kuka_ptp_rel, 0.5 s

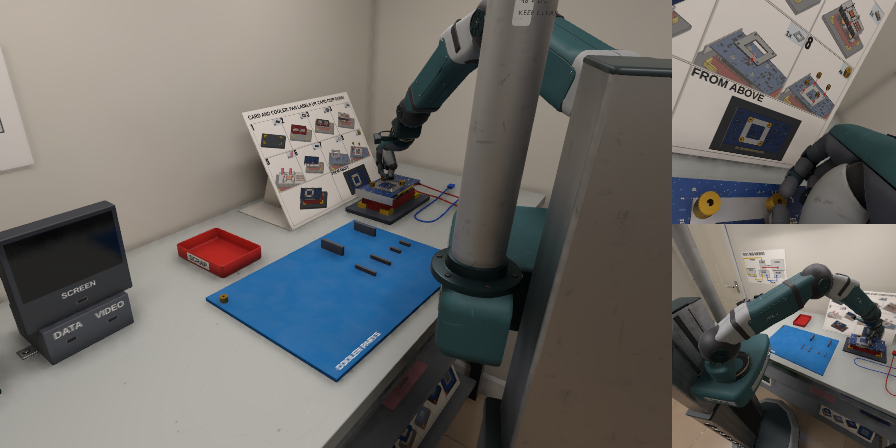R joints -32 63 66 14 0, 674 399 68, 0 0 -100, 85 53 0, 2, tips 17 34 106, 19 58 109, 6 44 70. Torso joints 715. Base. Camera -473 200 478, 87 25 -43, 29 -96 2

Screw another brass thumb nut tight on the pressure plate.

PTP_REL {A1 0.08, A2 -0.10, A3 0.16, A4 -0.07, A5 -0.05}
GRIP(4.0)
SET_thumb({thumb_x -10.9, thumb_y -0.2, thumb_z -0.2})
SET_index({index_x 9.4, index_y -0.1, index_z -0.1})
SET_base({forward 0.0, left 0.0, turn_left 0.05})
